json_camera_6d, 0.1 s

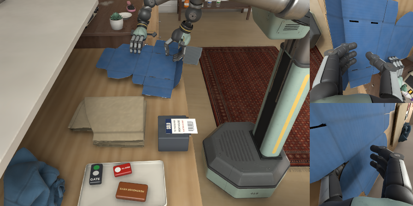R -102 -287 1404, -18 98 -11, -18 -15 -97, 45, tips 0 -33 145, 23 30 146, 0 30 147, -23 30 146. L 85 -245 1255, -38 67 63, -91 -38 -14, 22, tips 0 20 144, 23 -19 146, 0 -19 146, -23 -19 146. Base. Camera 721, -1 -77 -64
{"right": {"position": [-0.102, -0.287, 1.404], "rotation": [0.967, 0.157, -0.202, -0.179, -0.147, -0.973], "gripper": 0.045, "thumb": [0.000, -0.033, 0.145], "index": [0.023, 0.030, 0.146], "middle": [0.000, 0.030, 0.147], "ring": [-0.023, 0.030, 0.146]}, "left": {"position": [0.085, -0.245, 1.255], "rotation": [-0.145, 0.632, -0.762, -0.913, -0.381, -0.142], "gripper": 0.022, "thumb": [0.000, 0.020, 0.144], "index": [0.023, -0.019, 0.146], "middle": [0.000, -0.019, 0.146], "ring": [-0.023, -0.019, 0.146]}, "base": [0.000, 0.000, 0.000]}

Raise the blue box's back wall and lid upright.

{"right": {"position": [-0.101, -0.288, 1.404], "rotation": [0.967, 0.157, -0.201, -0.178, -0.148, -0.973], "gripper": 0.043, "thumb": [0.000, -0.031, 0.145], "index": [0.023, 0.030, 0.146], "middle": [0.000, 0.030, 0.147], "ring": [-0.023, 0.030, 0.146]}, "left": {"position": [0.057, -0.245, 1.282], "rotation": [-0.147, 0.634, -0.760, -0.895, -0.412, -0.171], "gripper": 0.018, "thumb": [0.000, 0.019, 0.144], "index": [0.023, -0.019, 0.147], "middle": [0.000, -0.019, 0.146], "ring": [-0.023, -0.019, 0.146]}, "base": [0.000, 0.000, 0.000]}
